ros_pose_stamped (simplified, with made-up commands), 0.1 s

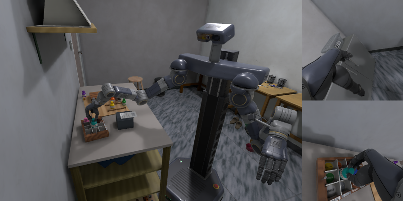R 615 -445 105, 0 -2 -100, 57 -82 1, 13, tips 16 32 124, 24 59 125, 6 60 125, -10 43 56, -22 42 51. L 341 419 172, 20 4 -98, -96 -17 -20, 96, tips 15 12 123, 21 -106 124, 4 -106 125, -13 -107 122, -28 -104 102. Base. Camera 975 439 680, -63 -64 -44, -72 69 3
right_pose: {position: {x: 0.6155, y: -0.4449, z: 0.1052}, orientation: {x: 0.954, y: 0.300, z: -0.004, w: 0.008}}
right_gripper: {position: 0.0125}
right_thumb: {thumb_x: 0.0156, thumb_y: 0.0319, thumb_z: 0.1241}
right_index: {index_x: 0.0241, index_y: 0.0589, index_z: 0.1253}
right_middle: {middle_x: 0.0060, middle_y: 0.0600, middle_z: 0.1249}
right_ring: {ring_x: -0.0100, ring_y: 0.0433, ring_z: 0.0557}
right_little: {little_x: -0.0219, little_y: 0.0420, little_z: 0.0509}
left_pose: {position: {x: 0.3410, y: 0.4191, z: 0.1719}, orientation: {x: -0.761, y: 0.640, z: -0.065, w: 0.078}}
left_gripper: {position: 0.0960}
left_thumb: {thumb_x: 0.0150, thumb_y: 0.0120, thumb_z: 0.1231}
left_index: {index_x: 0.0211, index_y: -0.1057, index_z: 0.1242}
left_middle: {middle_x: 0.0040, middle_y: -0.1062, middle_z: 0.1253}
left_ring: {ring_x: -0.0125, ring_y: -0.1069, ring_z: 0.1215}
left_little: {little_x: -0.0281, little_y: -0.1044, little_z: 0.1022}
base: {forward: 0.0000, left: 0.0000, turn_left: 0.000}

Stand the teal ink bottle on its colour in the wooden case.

right_pose: {position: {x: 0.6153, y: -0.4448, z: 0.0888}, orientation: {x: 0.954, y: 0.300, z: -0.004, w: 0.008}}
right_gripper: {position: 0.0000}
right_thumb: {thumb_x: 0.0173, thumb_y: 0.0506, thumb_z: 0.1181}
right_index: {index_x: 0.0221, index_y: 0.0486, index_z: 0.1214}
right_middle: {middle_x: 0.0057, middle_y: 0.0509, middle_z: 0.1209}
right_ring: {ring_x: -0.0102, ring_y: 0.0436, ring_z: 0.0555}
right_little: {little_x: -0.0214, little_y: 0.0418, little_z: 0.0512}
left_pose: {position: {x: 0.3411, y: 0.4192, z: 0.1718}, orientation: {x: -0.761, y: 0.640, z: -0.065, w: 0.078}}
base: {forward: 0.0000, left: -0.0001, turn_left: 0.000}
